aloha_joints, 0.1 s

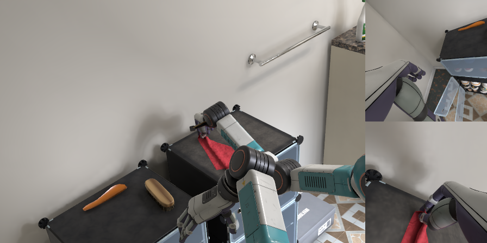R joints 64 30 39 52 -33 -63 16, 571 -750 27, 8 -20 -98, 37 -90 22, 0, tips 15 41 123, 21 53 121, 4 50 124, -12 48 119, -28 49 106. L joints 118 20 -81 101 77 -96 79, 520 -33 248, 0 0 -100, -100 0 0, 93, tips 15 10 122, 21 -103 119, 4 -105 123, -13 -106 119, -28 -102 98. Torso joints 320. Camera 446 761 1057, 11 -84 -54, -99 -6 -10
[2.064, 0.355, -1.421, 1.770, 1.340, -1.673, 1.385, 1.00, 0.015, 0.010, 0.122, 0.021, -0.103, 0.119, 0.004, -0.105, 0.123, -0.013, -0.106, 0.119, -0.028, -0.102, 0.098, 1.110, 0.530, 0.676, 0.903, -0.574, -1.104, 0.285, 0.00, 0.015, 0.041, 0.123, 0.021, 0.053, 0.121, 0.004, 0.050, 0.124, -0.012, 0.048, 0.119, -0.028, 0.049, 0.106, 0.320]

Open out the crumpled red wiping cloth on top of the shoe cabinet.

[2.064, 0.355, -1.420, 1.770, 1.341, -1.673, 1.385, 1.00, 0.015, 0.010, 0.122, 0.021, -0.103, 0.119, 0.004, -0.105, 0.123, -0.013, -0.106, 0.119, -0.028, -0.102, 0.098, 1.146, 0.558, 0.652, 0.814, -0.595, -1.041, 0.321, 0.01, 0.017, 0.058, 0.115, 0.021, 0.045, 0.118, 0.005, 0.043, 0.120, -0.012, 0.048, 0.119, -0.028, 0.049, 0.106, 0.320]
